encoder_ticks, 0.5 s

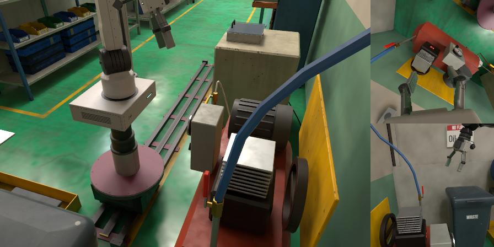R joints 44 -6 86 11 71 93, 454 -349 1238, 36 -10 -93, -60 73 -31, 78. Torso joints 224. Base. Camera 769 -1091 1518, -26 77 -58, 95 33 0
2550,1983,3031,2172,2858,3102,78,224,0,0,2048

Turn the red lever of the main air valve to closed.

2644,2126,3176,2365,2749,2257,48,224,0,0,2048
